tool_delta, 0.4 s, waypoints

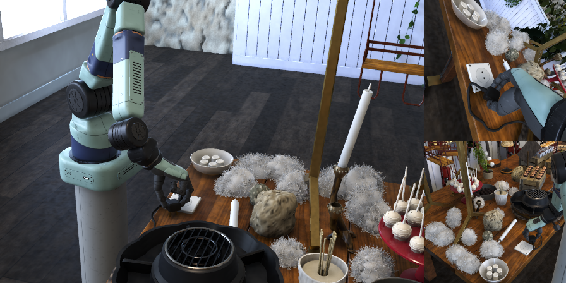R -77 704 1181, 6 99 -13, 90 0 44, 29, tips 15 25 124, 24 69 125, 6 69 125, -10 41 57, -21 40 52. Camera 747, 2 41 91, 100 -4 0

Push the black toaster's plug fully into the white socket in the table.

R505510477498503479485t505545479i497477492m499476490r499501499l500501499
